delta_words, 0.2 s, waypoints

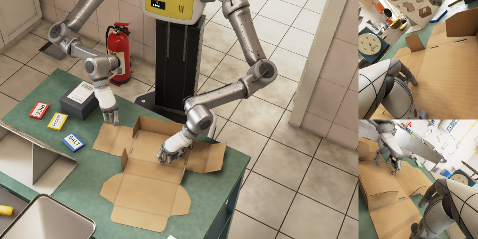R -196 1452 1245, 8 99 -14, 33 -16 -93, 22, tips 15 24 122, 17 77 123, 6 47 80, -11 43 72. L 41 1529 1124, 0 100 -1, 89 0 46, 38, tips 13 -13 128, 16 -88 129, 6 -47 80, -11 -43 71. Base. Camera 2362, 4 75 66, 100 -5 0

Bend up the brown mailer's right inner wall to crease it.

R left 47 down 19 near 20 tipaway 3 ccw 9 tipright 1 close 1t500500500i500500500m500501500r500500500 L down 20 away 1 tipaway 0 close 15t502490501i500498501m500500500r500500500 B500500500
